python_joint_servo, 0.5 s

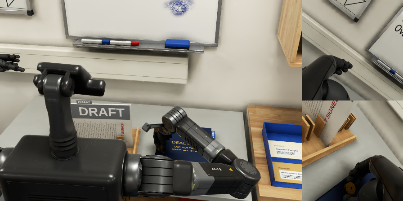R joints 48 53 -45 116 53 -74 27, 471 -210 929, -1 -1 -100, 92 39 -1, 23, tips 15 28 124, 24 65 125, 7 67 125, -9 40 61, -21 40 55. L joints 45 46 11 107 65 -77 74, 527 340 1252, 50 -81 -30, -85 -52 -1, 96, tips 15 12 123, 21 -106 124, 4 -106 125, -13 -107 122, -28 -104 102. Torso joints 302. Base. Camera -687 -277 1823, 86 8 -50, 9 -100 -1
right.servo_j([0.838, 0.919, -0.793, 2.021, 0.932, -1.293, 0.467])
right.gripper.move(0.023)
right.move_thumb(0.015, 0.028, 0.124)
right.move_index(0.024, 0.065, 0.125)
right.move_middle(0.007, 0.067, 0.125)
right.move_ring(-0.009, 0.040, 0.061)
right.move_little(-0.021, 0.040, 0.055)
left.servo_j([0.792, 0.796, 0.191, 1.875, 1.143, -1.339, 1.299])
left.gripper.move(0.096)
left.move_thumb(0.015, 0.012, 0.123)
left.move_index(0.021, -0.106, 0.124)
left.move_middle(0.004, -0.106, 0.125)
left.move_ring(-0.013, -0.107, 0.122)
left.move_little(-0.028, -0.104, 0.102)
torso.move(0.302)
base.move(0.000, 0.000, 0.000)

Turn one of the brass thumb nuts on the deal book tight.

right.servo_j([0.993, 0.847, -0.843, 1.611, 1.662, -1.388, -0.846])
right.gripper.move(0.028)
right.move_thumb(0.015, 0.027, 0.124)
right.move_index(0.024, 0.067, 0.125)
right.move_middle(0.007, 0.068, 0.125)
right.move_ring(-0.010, 0.040, 0.065)
right.move_little(-0.021, 0.039, 0.058)
left.servo_j([0.797, 0.797, 0.190, 1.874, 1.143, -1.340, 1.301])
torso.move(0.301)
